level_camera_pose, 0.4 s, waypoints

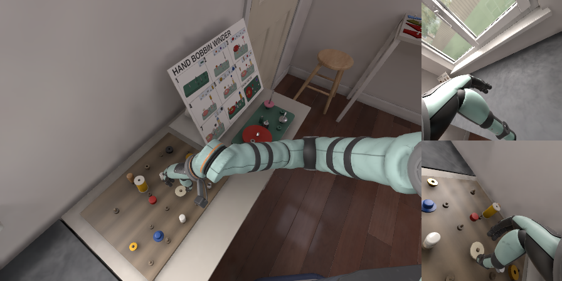R -72 556 261, 0 100 0, -92 0 38, 39, tips 13 15 105, 20 66 105, 5 67 105. L -112 294 -304, 0 100 0, 100 0 8, 81, tips 13 10 103, 18 -89 104, 3 -90 105. Base. Camera 612, 2 79 61, 100 -3 0
R482639315500600500408500538039t500500500i500500500m500500500 L472573174500600500600500508081t500500500i500500500m500500500 B500500500

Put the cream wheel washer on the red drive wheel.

R482647315500600500408500538041t500498500m500499500
